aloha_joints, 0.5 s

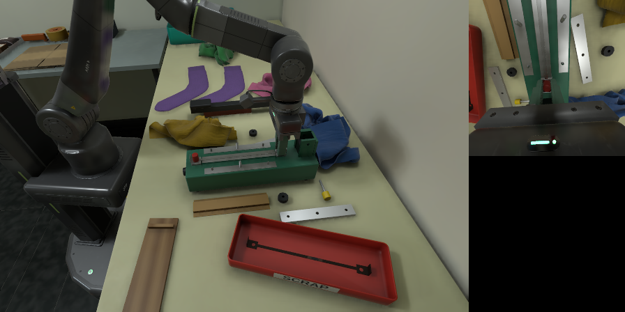R joints -1 44 65 0 71 -10, 651 -54 88, 0 0 -100, -20 98 0, 15. Torso joints 329. Base. Camera 597 -527 529, -10 70 -71, 99 10 -4
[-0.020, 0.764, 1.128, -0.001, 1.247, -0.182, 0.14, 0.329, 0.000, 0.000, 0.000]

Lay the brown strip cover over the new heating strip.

[-0.020, 0.764, 1.123, 0.000, 1.255, -0.183, 0.25, 0.329, 0.000, 0.000, 0.000]
